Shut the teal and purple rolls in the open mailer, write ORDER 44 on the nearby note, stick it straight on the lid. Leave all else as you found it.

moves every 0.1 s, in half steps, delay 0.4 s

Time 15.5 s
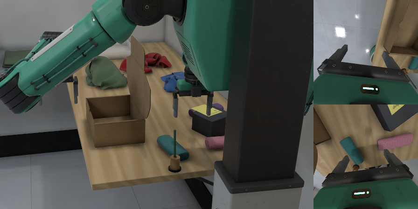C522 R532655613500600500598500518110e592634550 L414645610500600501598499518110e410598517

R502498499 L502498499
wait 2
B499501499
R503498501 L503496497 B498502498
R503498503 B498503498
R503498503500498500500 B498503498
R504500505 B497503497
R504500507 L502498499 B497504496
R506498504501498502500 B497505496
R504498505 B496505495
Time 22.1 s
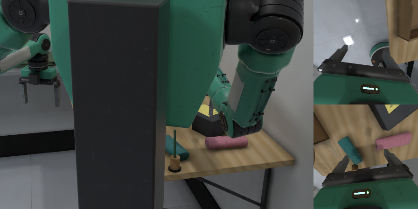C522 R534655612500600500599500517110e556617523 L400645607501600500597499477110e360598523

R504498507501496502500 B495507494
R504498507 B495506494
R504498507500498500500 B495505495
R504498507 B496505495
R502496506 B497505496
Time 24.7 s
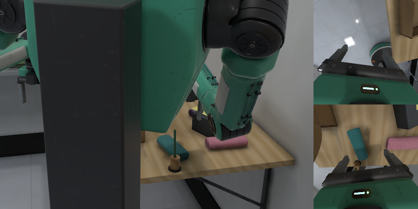C522 R522657604496600498592505539110e547616515 L398645607501600500596499472110e353598525

hold
hold
R501496497
R502496495
hold
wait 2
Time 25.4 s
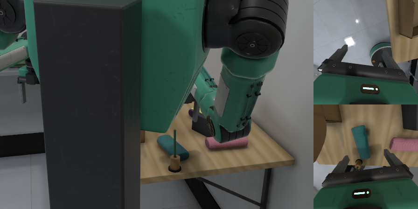C522 R520658603495600497591506541110e547616515 L398645607501600500596499472110e353598525

R500512500500498500500
R499530503
R497558503502496499500
R497578503502496499500
R498588501
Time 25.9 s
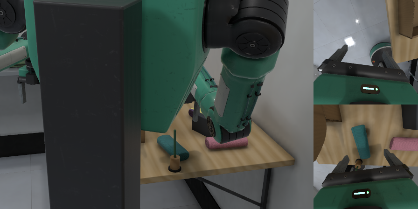C522 R520659603495600497591506541110e547616514 L398645607501600500596499472110e353598525

R500582500
R501564497
R501542497
R501520497
hold
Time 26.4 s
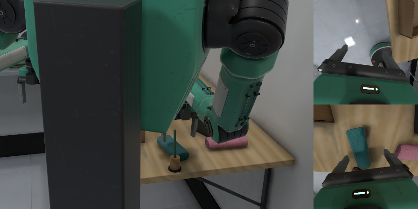C522 R520676604496600497590505543110e545616515 L398645607501600500596499472110e353598525

hold
R501496497500498500460
R501498497500500500460
R501498497500500500460
R501498497501500502466
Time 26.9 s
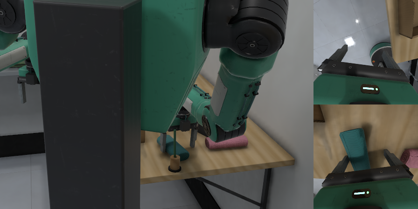C522 R520684604495600498590505543110e544616515 L398645607501600500596499472110e353598525

hold
R501498497500500500500
hold
hold
R501492497 L488498496
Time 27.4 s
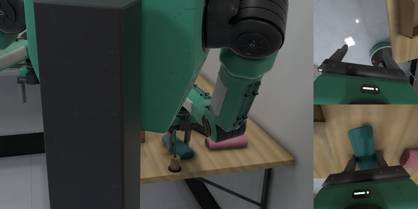C522 R520684604495600498590506544057e544616515 L398645607501600500596499472110e353598525

R501484497 L471498495
R501470497 L443496494
R501458497 L422496493
R503448497 L404498491
R509444495 L399498490
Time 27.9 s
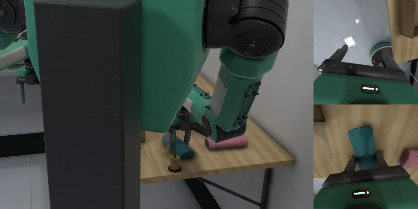C522 R520683604495600498590505544057e544616515 L395645607501600500596500472110e352597524

R526448491 L397496491
R544458487 L397498491
R557470482 L399498490
R559478482 L399496490
R553484482 L402496491
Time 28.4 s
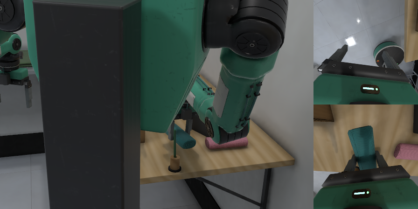C522 R522671603495600498590505544057e547617513 L371645605501600500596499472110e341587516

R543484485 L410498491
R528486488 L432498494
R519490493 L458498493
L482498496
L495496498
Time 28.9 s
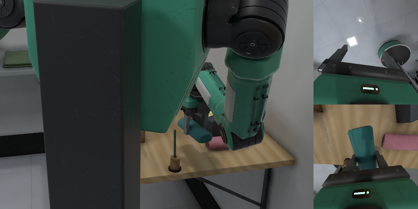C522 R535665600495600498590505544057e555619509 L346645603501600500596499472110e335579511

R501498497
hold
hold
hold
L502496495
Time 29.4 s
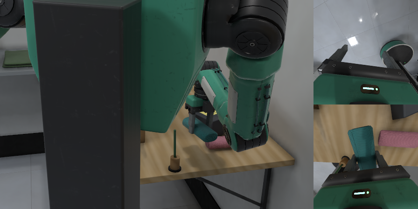C522 R538664599495600498590505544057e557619509 L340645603501600501596500472110e334578510

L502494493
L502494495
hold
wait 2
B500501499
B499503496
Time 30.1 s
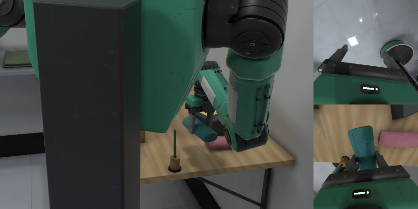C522 R538664599495600498590505544057e557619509 L340644603501600501596500472110e334577510

B499508491
B498513486
B498518480
B497522474
B497527469
B496532464
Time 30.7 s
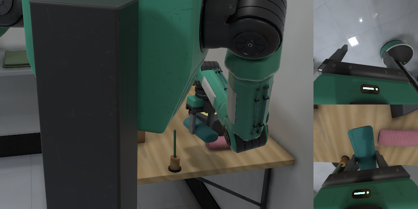C522 R538664598495600498591505542057e555619507 L341644606500600501595500470110e333577513

B495536458
B495540453
B495544449
B495548445
B495552441
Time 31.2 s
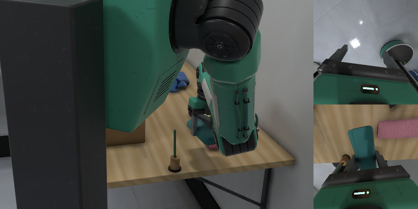C522 R540664592495600498595505531057e546619500 L345644624501600500591500458110e326577533

B495555437
B494558433
B494561430
L501496496 B494564427
B494566424
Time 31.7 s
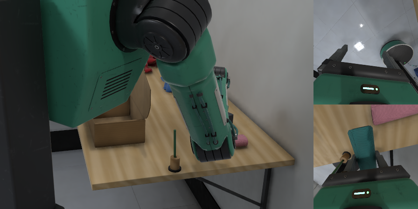C522 R542664584495600499599505513057e533619493 L356644650501600500582500443110e321577560

R499498498 B494568422
B495570420
B495571418
B494572417
B494572417
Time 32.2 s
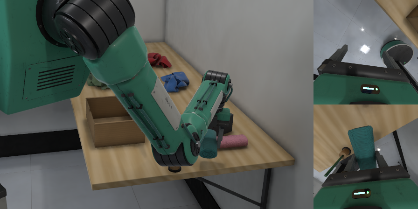C522 R541664570495600501599505484057e505619485 L383644687501600500562500421110e324577615

B494573416
B494573416
B494573416
B494573417
B494572418
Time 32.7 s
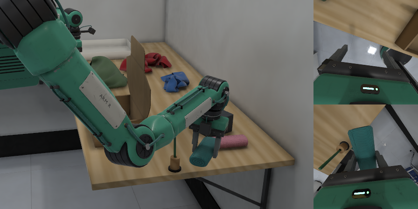C522 R537664556495600502589505455057e477619486 L420644715501600500536500407110e343577664

R499498498 B494570419
B495568421
B495567423
B494565425
B494562428
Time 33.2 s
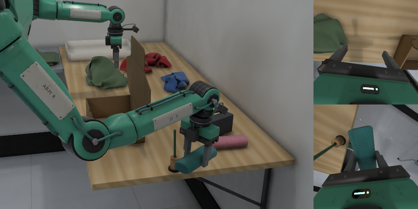C522 R528664544496600504572505430057e450619495 L465644731501600500506500400110e375577705

B494559432
B495557436
B495553439
B495549443
B495546447
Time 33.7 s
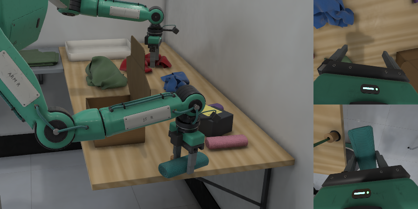C522 R518664536497600504551505414057e430619509 L506644733500600499479500402110e413577732

B495542452
B495538456
B496533461
B497529467
B497524472
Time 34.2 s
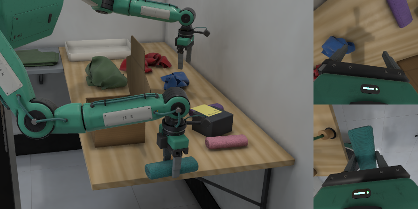C522 R509664532498600505532505405057e417619524 L538644727500600499460500408110e446577745

B497520477
B498515483
B499510489
B499505494
hold
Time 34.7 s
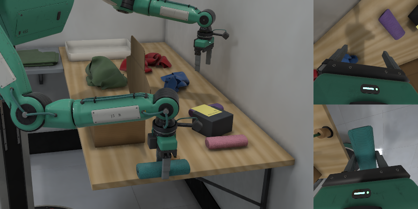C522 R504664530499600505521505402057e411619533 L555644721500600499450500414110e466577749

hold
hold
hold
L497498499500498500500
L497502491500492500500
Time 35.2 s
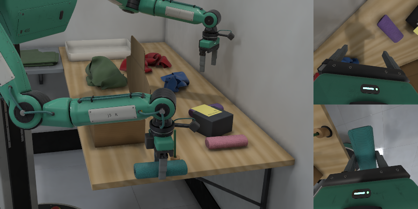C522 R502664530499600505519505402057e410620535 L558644720500600499448500415110e469577750

L495506479500480500494
L495514460500464500500
L493520443502448499494
L492526433502440499500
L493526430500436500495
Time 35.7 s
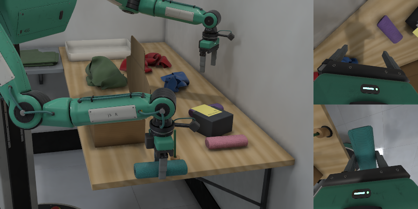C522 R503664530499600505519505402057e410619535 L558645718500600499454499411105e470579749

L493526430499436498500
L491526431500436500497
L491526431500436500500
L493524437502442499500
L494518451502456499500
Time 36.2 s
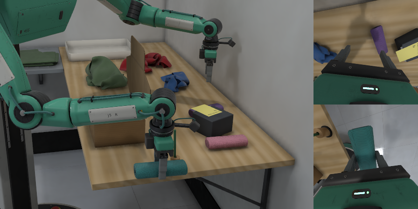C522 R503664530499600505519505402057e410619535 L557652702500600500505500400094e471591740

L495510468500470500500
hold
L497500497499496498500
hold
hold
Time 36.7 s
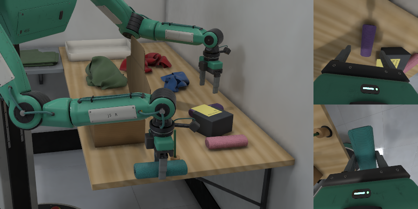C522 R503664530499600505519505402057e410619535 L556658688500600500548501412091e472602729

L496510499
L495530498
L493558498
L495576498
L495586498
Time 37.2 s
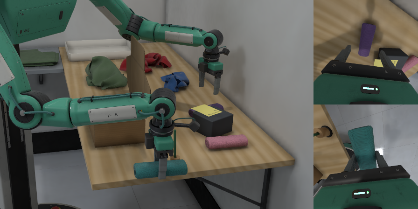C522 R503664530499600505519505402057e410619535 L556659687500600500550500413091e472603729

L495582498
L496562499
L496540499
L497516499
L497504499
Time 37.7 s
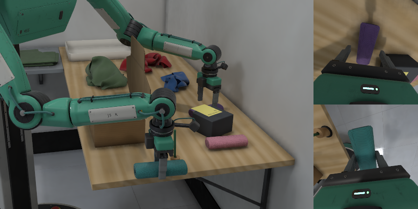C522 R503664530499600505519505402057e410619535 L555679687500600500550500413091e470609723

hold
L498498501500500500460
L498496501500500500460
L498496501500500500464
hold
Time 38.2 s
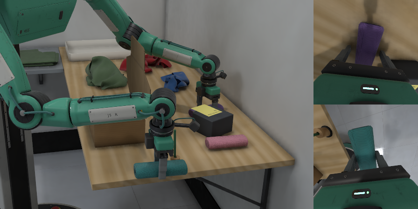C522 R503664530499600505519505402057e410619535 L555685687500600500550500413091e470611721

hold
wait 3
R489498487 L497484499
R480498473 L497470499
R465498448 L498448501
R454498429 L497428503
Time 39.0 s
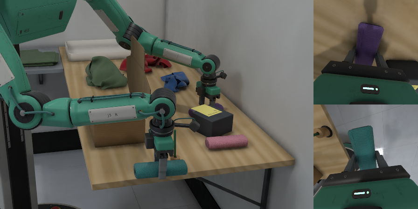C522 R503664530499600505519505402057e410619535 L555685687500600500550500413057e470611721

R446498417 L497414503
R443498414 L495410504
R445498415 L497410497
R450498422 L502416493
R461498442 L502436493
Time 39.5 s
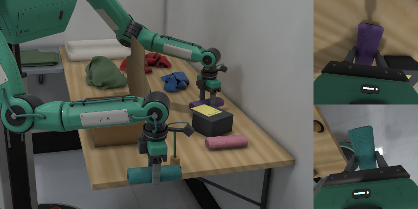C522 R496664518499600505519505402057e403621527 L555673687500600500550500413057e470607726

R474498462 L500458500
R488498483 L499480503
R494498496
hold
hold
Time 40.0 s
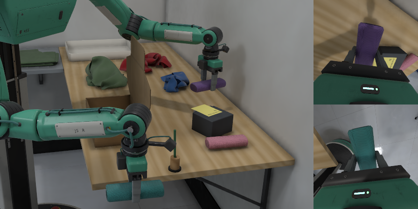C522 R484664500499600505519505402057e395621519 L555654687500600500550500413057e472602729

hold
hold
R497498499 B497501501
B490503505
B479505510
B468508516
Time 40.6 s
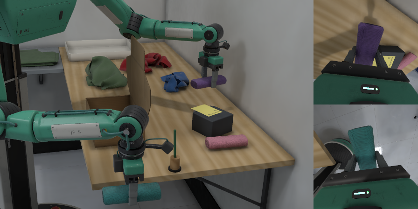C522 R483664498499600505519505402057e394621518 L555652687500600500550500413057e472602730

B457511521
B448513526
B441514529
B437515532
B434515533
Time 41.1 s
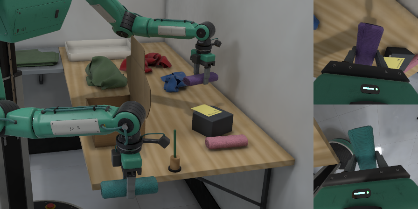C522 R479664512499600505523505403057e389621528 L543652704500600500554500416057e458602744

B433515533
B434515532
B438515531
B444513528
B452512524
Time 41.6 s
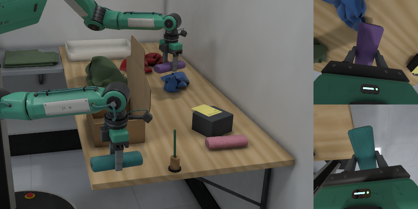C522 R467664547498600505534505406057e375621553 L508652745500600500563500422057e420602774

B461510520
B471507515
B482504509
hold
hold
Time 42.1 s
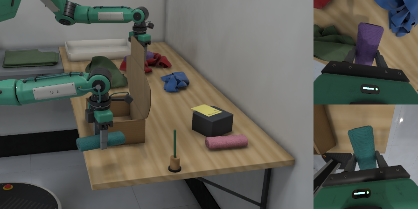C522 R454664574498600504542505410057e364620570 L478652775500600500569500428057e390602794

hold
hold
hold
hold
hold
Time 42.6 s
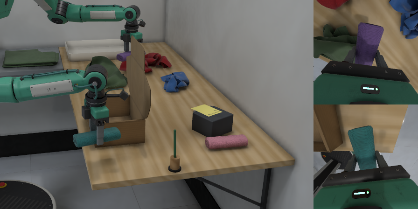C522 R451664580497600505544505410057e359620576 L470652781500600500571500430057e379602800

hold
hold
hold
R501486510500490500500
R507474527500478500500
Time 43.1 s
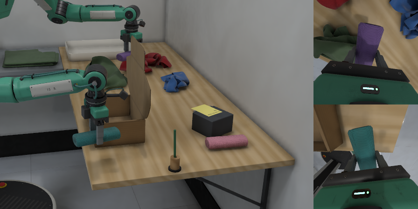C522 R451664580498600505544505410057e359621576 L470652781500600500571500430057e379602800

R516460552499460498500
R522450575499446498500
R520454595499438498500
R513468605499434498500
R506484610499432498500
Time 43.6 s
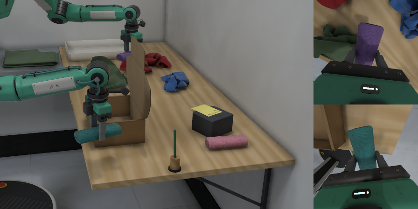C522 R452660585497600504558505418057e362619576 L470652781500600500571500430057e379602800

R505492613499434498500
R503498613501434497500
R503500613501434496500
R506498610501436496500
R510494602501440497500
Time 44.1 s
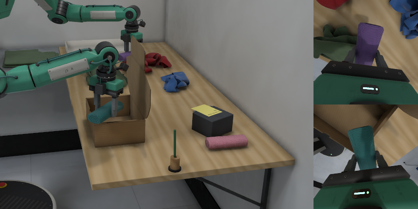C522 R456653613497600500593503465057e371616582 L470652781500600500571500430057e379602800

R510490579501454497500
R507492551502470499500
R501496523502484499500
hold
R497498499
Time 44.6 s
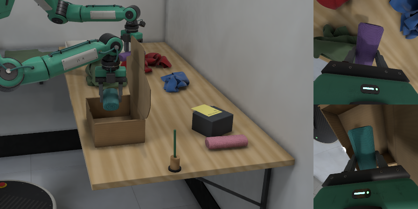C522 R458652639499600499599501515057e378613590 L470652781500600500571500430057e379602800

hold
R497498499
R497510499
R497526499
R497552499
R497572499
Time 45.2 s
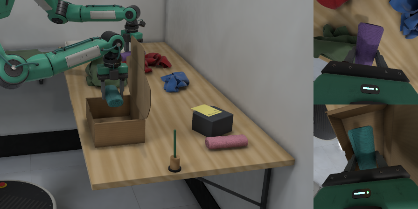C522 R459652643500600500597500525057e381611593 L470652781500600500571500430057e379602800

R497582499
R497582499
R497576499
R497566499
R497548499
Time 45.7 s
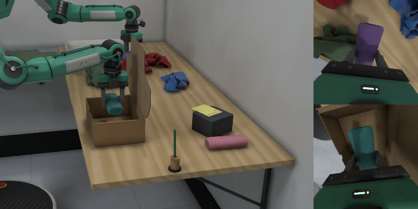C522 R459662643499600500597501525057e379613595 L470652781500600500571500430057e379602800

R497532499499500498516
R497516499
hold
hold
hold
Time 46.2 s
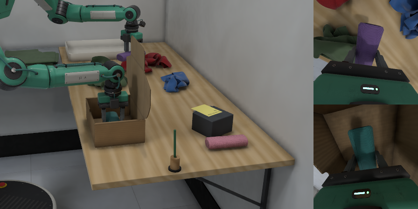C522 R459682643500600500597500525057e377615599 L470652781500600500571500430057e379602800

hold
R497492499 L492496484500508500500
R497484499 L485496467500518500500
R499470498 L473496440500532500500
R499458498 L463494418500544500500
R497446499 L458494402500552500500
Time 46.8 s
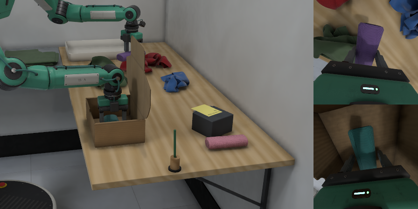C522 R459684643500600500597500525073e377615599 L470652781500600500571500429057e379602800

R497438499 L457496399498554501500
R497434499 L456496397498552501500
R499436498 L458496396498552501500
R497436492 L460494395500552500500
R495436485 L462496395500550500500
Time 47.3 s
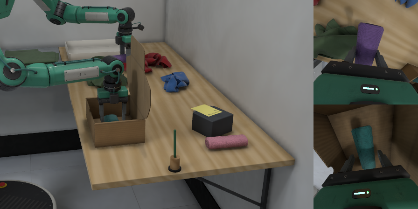C522 R459674643500600500597500525073e377615597 L462652762500600501541501409057e377603800

R492442471 L464494394498550501500
R489452457 L464496394498548501500
R487466443 L467496393500548500500
R485480438e483502463 L469496392500548500500
R484494434 L475494390498546501500
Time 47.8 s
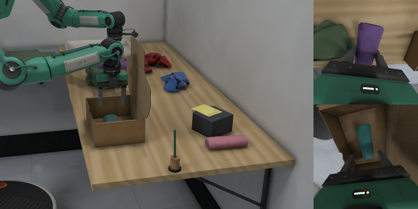C522 R458656640501600500597500525073e379612591 L451651732500600500491500400057e383607793

R483502432 L479496391498544501500
R483506432 L487498388500544500500
R483508432 L491498389500544500500
R481510433 L500496388500542500500
R479512433 L507496390498542501500
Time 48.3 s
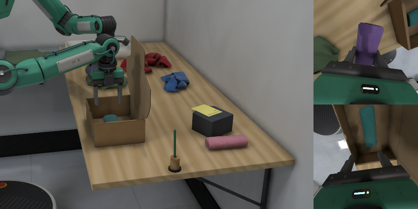C522 R455652624500600500597500525073e374613580 L445651704500600500451500413057e393613779

R475510434 L513498390498542501500
R472506438 L518498392499540498500
R471508440 L525498394499538498500
R472508442 L533498398499538498500
R476510449 L538500402498536501500
